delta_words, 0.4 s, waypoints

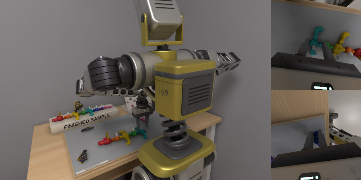R 274 457 872, 0 100 0, 55 0 -84, 16. L 24 445 795, 0 100 0, -91 0 -41, 43. Base. Camera 516, -1 27 96, 100 4 0

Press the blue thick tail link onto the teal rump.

R left 52 up 10 near 10 ccw 38 close 16 L left 69 up 17 away 47 ccw 2 close 4 B500500500
